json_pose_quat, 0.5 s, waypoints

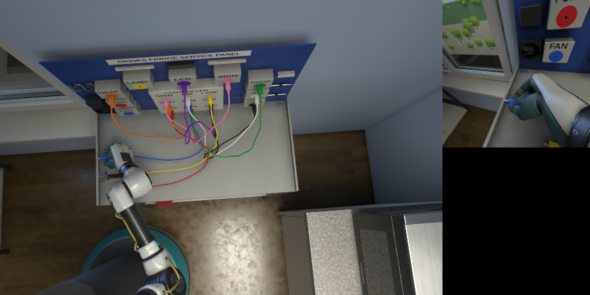R 476 -267 39, 26 63 -73, 92 -38 1, 2, tips 16 35 124, 16 58 125, 7 45 64, -10 43 57, -22 42 51. Base. Camera 142 -557 1270, 16 -7 -98, -41 -91 0
{"arm": {"position": [0.476, -0.267, 0.039], "rotation": [0.201, -0.774, -0.517, -0.306], "gripper": 0.002, "thumb": [0.016, 0.035, 0.124], "index": [0.016, 0.058, 0.125], "middle": [0.007, 0.045, 0.064], "ring": [-0.010, 0.043, 0.057], "little": [-0.022, 0.042, 0.051]}, "base": [0.000, 0.000, 0.000]}

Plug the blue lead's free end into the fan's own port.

{"arm": {"position": [0.491, -0.287, 0.074], "rotation": [0.118, -0.862, -0.360, -0.336], "gripper": 0.000, "thumb": [0.017, 0.045, 0.121], "index": [0.017, 0.048, 0.122], "middle": [0.007, 0.045, 0.063], "ring": [-0.010, 0.043, 0.056]}}
